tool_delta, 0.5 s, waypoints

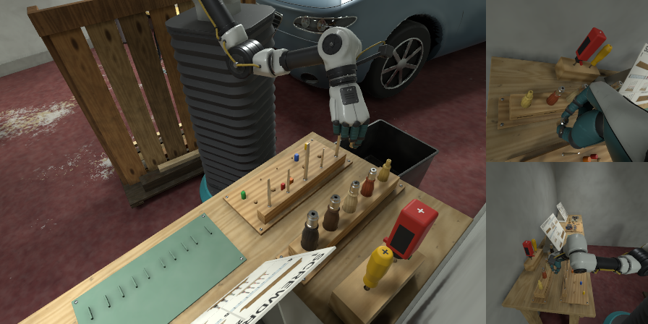R 230 451 537, 11 99 1, 3 1 -100, 3, tips 15 34 124, 16 59 126, 6 44 65, -10 42 58, -22 41 53. Base. Camera 598, -6 68 73, 100 9 0

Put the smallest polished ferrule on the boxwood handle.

R571537513499501500497t501507498i501494498m500500500r500500500l500500501 B500500500
